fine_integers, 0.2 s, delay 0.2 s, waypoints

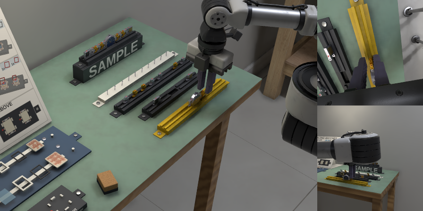R 535 -222 866, 0 -1 -100, -97 23 -1, 14. Camera 227 855 1688, 29 -72 -63, -90 -42 7
53517,-22248,86559,19393,-24636,192,1420

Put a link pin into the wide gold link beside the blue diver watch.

57485,-25140,87929,19340,-24756,-14,1420
